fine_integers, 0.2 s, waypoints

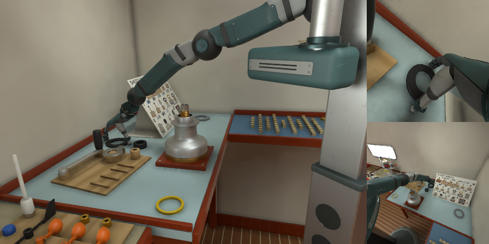R 658 453 11, 2 1 -100, 81 59 2, 96, tips 15 -19 119, 21 113 120, 4 113 121. Base. Camera -386 659 408, 85 -44 -30, -47 -88 -4
65793,45285,1100,14225,27900,291,9600,1531,-1914,11915,2143,11257,12013,394,11334,12118,0,0,0

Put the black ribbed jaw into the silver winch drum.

65793,45226,856,14257,27877,263,9600,1522,-1962,11963,2136,11260,12009,411,11344,12104,-12,0,-2
